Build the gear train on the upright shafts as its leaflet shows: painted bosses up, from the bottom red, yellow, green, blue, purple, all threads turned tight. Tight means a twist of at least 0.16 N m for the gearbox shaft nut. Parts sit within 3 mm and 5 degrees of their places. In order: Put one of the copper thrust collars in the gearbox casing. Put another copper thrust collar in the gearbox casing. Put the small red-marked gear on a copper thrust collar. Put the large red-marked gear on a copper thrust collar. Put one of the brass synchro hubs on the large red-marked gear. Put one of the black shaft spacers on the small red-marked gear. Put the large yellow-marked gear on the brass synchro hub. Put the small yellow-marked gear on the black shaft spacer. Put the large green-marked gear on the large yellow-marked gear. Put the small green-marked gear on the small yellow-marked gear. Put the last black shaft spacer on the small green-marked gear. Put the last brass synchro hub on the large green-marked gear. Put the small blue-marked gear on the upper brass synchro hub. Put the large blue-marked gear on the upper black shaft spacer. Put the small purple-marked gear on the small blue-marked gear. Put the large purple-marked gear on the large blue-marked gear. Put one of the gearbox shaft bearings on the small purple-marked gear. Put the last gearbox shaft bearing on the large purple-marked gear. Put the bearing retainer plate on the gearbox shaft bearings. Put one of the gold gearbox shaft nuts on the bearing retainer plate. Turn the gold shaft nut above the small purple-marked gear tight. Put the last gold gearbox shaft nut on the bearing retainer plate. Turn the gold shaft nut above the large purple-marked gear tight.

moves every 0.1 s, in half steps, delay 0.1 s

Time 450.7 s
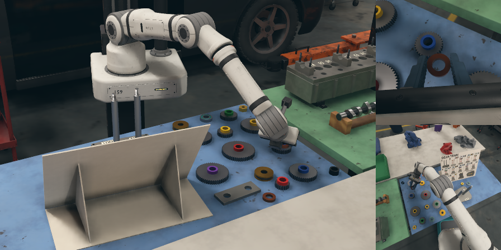C528 R577703605533567567590499456036e506620630

R387430497501480502500
R385432493501480502500
R383436492501478502500
R382440490501478502500
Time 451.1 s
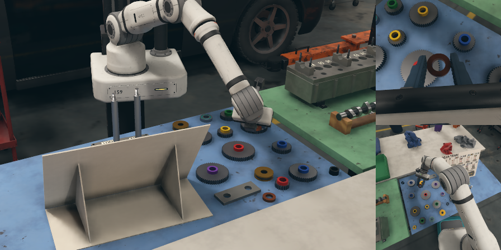C528 R554688604523567571595499469036e495602630

R382442488501478502500
R381444486501478502500
R380446485501478502500
R378448483501478502500
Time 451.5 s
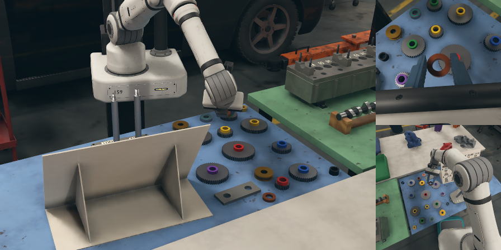C528 R531677602513567573599500483036e484590631

R376450484503478501500
R375454487502476499500
R375458488500476500500
R373460494501476502500
